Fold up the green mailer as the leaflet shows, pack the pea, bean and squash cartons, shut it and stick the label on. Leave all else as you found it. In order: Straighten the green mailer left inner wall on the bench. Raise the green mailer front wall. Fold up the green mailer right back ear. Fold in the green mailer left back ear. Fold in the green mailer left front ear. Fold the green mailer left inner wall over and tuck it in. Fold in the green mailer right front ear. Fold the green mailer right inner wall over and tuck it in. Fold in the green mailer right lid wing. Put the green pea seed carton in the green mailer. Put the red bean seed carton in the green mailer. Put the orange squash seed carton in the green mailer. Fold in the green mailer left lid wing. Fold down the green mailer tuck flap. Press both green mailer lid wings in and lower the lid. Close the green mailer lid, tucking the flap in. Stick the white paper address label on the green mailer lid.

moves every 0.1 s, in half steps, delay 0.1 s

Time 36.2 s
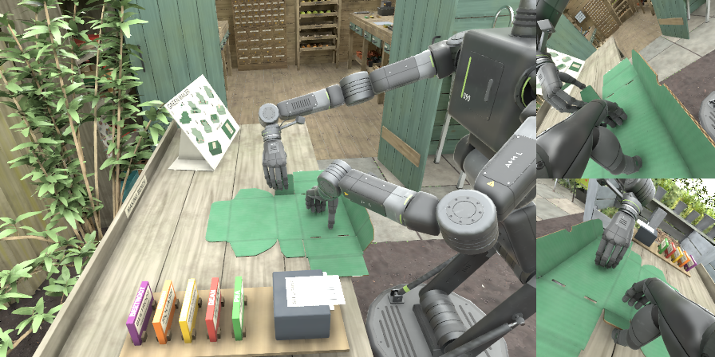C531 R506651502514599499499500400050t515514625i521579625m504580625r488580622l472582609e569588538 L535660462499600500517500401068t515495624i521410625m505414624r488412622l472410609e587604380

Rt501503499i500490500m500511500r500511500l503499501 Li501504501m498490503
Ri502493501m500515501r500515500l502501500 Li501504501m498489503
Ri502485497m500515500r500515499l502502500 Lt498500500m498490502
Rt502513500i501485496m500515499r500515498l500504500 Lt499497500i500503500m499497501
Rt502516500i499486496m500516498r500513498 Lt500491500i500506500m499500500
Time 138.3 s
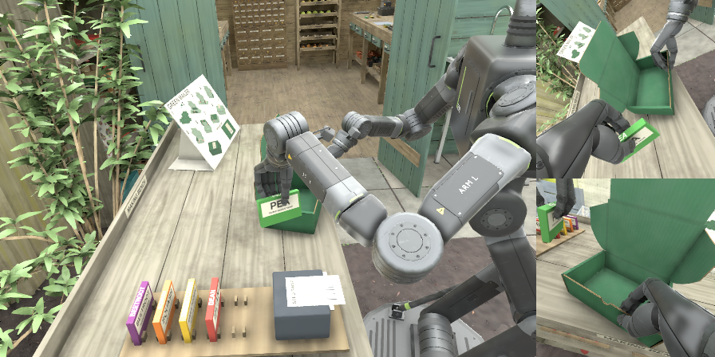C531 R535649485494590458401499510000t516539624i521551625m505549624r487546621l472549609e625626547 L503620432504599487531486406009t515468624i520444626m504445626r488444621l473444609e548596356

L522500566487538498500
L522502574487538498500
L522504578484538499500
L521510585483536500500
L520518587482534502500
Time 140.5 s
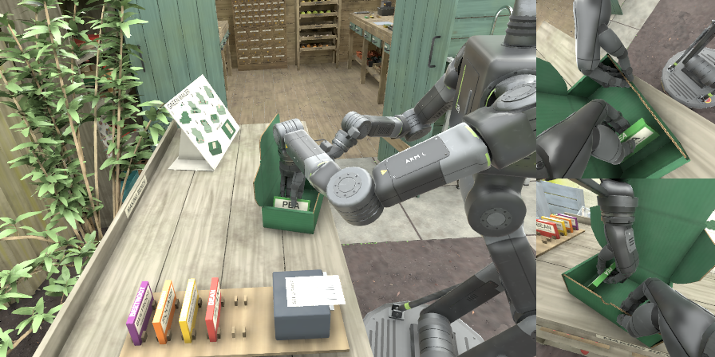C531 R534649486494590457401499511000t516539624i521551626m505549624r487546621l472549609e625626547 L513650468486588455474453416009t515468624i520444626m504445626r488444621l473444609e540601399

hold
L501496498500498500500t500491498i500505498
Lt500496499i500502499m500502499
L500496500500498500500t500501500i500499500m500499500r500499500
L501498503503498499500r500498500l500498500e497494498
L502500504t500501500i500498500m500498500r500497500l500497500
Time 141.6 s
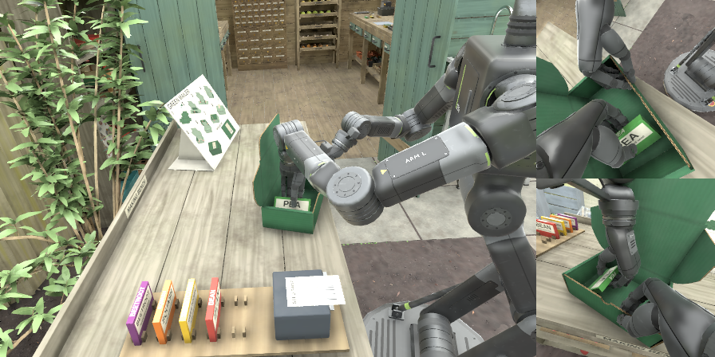C531 R534649486494590457401499511000t516539624i521551626m505549624r487546621l472549609e625626547 L514651470487589457475455414030t515477625i521433626m504433626r488434621l473433609e540601400

L503516507503500499500t500504500r500492500
L502518504t500499500m500498499
L502516504503500499500t500499500
L503514507503500499500l500499500
L503506509503500499500
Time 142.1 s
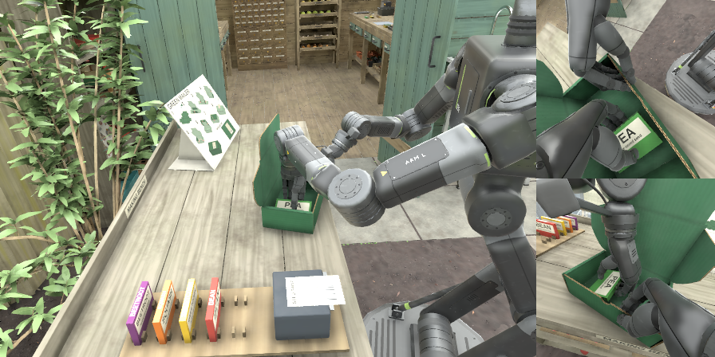C531 R534649486494590457401499511000t516539624i521551626m505549624r487546621l472549609e625626547 L514655472488590459475457413044t515483624i521423626m504424625r487423621l472422609e541603401

L504500515503500499500
L506496516503500499500
L506488516504500498500
L505458511509498497500
L502428504515492496500
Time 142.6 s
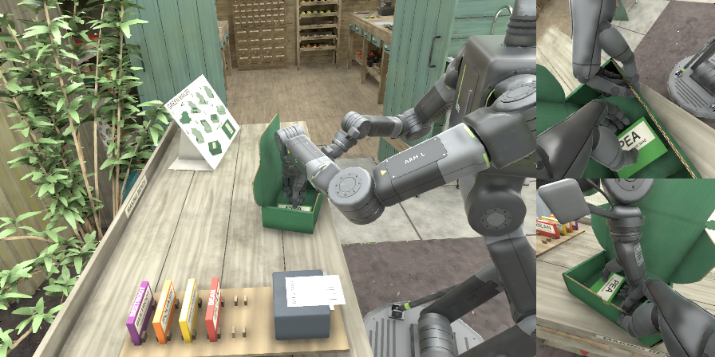C531 R534649486494590457401498511000t516539624i521551626m505549624r487546621l472549609e625626547 L515655476489591461475460412044t515483624i521423626m504424625r487423621l472421609e542603403

L500412490517480497500
L499414477517470497500
L497428466516464499500
L495444458516462499500
L492462441514462497500
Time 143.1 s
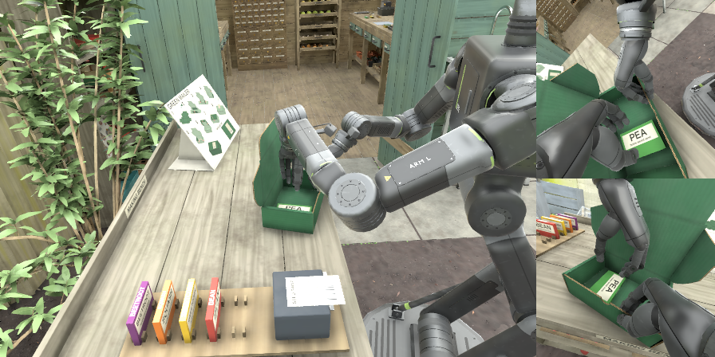C531 R534649486494590457401499511000t516539624i521551626m505549624r487546621l472549609e625626547 L515635472497596473494473404044t515483624i521423626m504424625r487423621l472421609e540601394

L486470425514462500500
L484476411514462500500
L481480404513460502500
L478486402512460504500
L476490408509462504500
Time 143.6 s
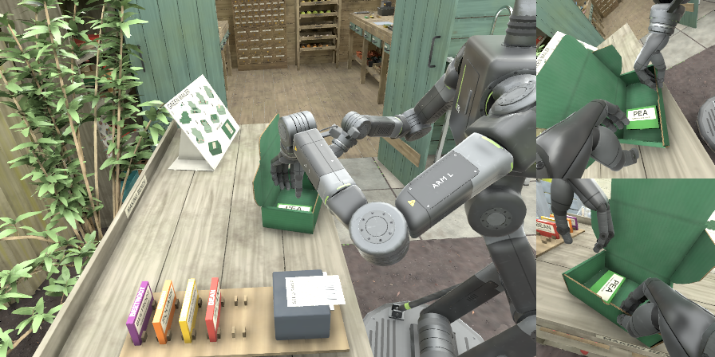C531 R534649486494590457401499511000t516539624i521551626m505549624r487546621l472549609e625626547 L512629452504599486528486405044t515483624i521423626m504424625r487423621l472421609e545602372

L474494419509462504500
L473496430509460504500
L469496440508460503500
L464496446507460505500
L461498451505460506500
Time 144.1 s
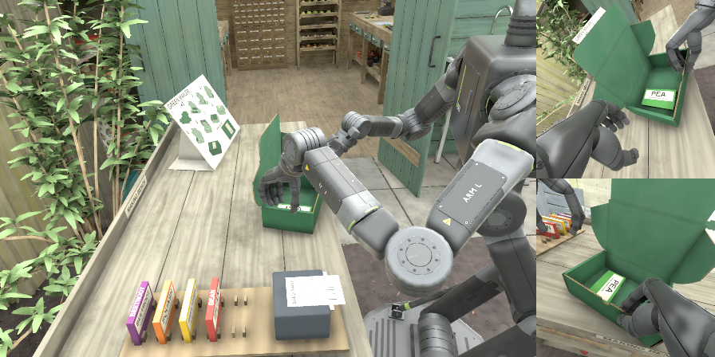C531 R534649486494590458401498511000t516539624i521551626m505549624r487546621l472549609e625626547 L504628433503600496559495419044t515483624i521423626m504424625r487423621l472421609e554602353

L460500456505460506500
L457498456505460506500
L455498457505460506500
L452498457504458508500
L451498459504458508500
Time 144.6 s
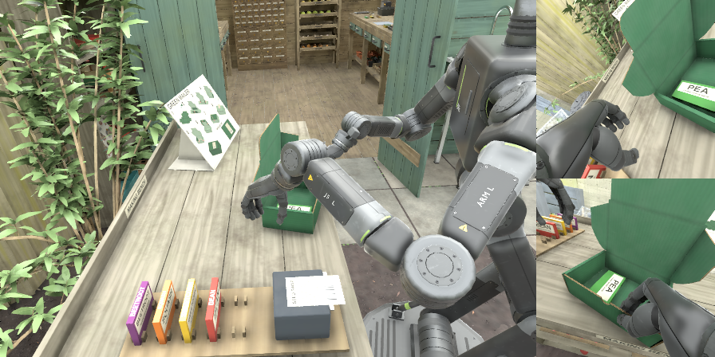C531 R534649486494590458401498511000t516539624i521551626m505549624r487546621l472549609e625626547 L493627422498600501583502444044t515483624i521423626m504424625r487423621l472421609e559601347

L450496460503460507500
L447498456502460508500
L445498453502458508500
L443498449502458508500
L438498438502460508500e493496503
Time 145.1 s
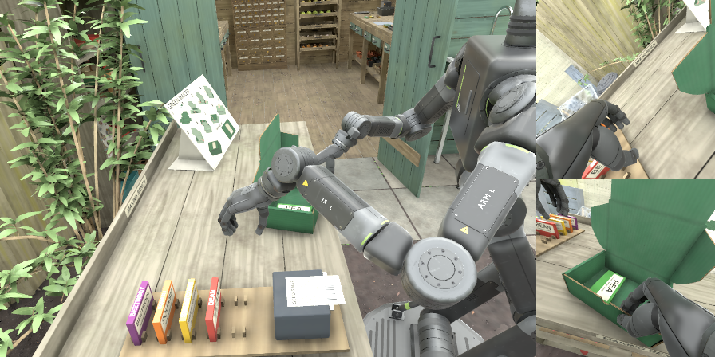C531 R534649486494590458401498511000t516539624i521551626m505549624r487546621l472549609e625626547 L480627410491600502597509478044t515483624i521423626m504424625r487423621l472421609e559602347

L437498425500464507500
L444500408498472506500
L454504398499482504500
L469518394
L483530398
